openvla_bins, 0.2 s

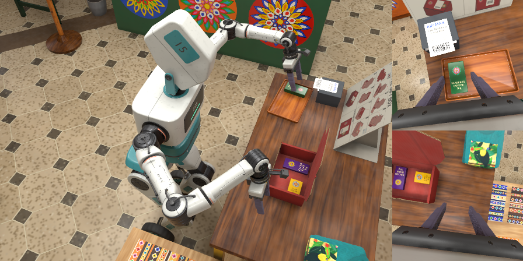R 252 268 1379, 21 66 72, -36 74 -57, 70. L 512 -241 1876, 32 71 63, -48 69 -54, 82. Base. Camera 2233, -2 -62 -78

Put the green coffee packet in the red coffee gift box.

128 128 128 128 128 128 140 128 137 139 128 127 128 163 128 128 128
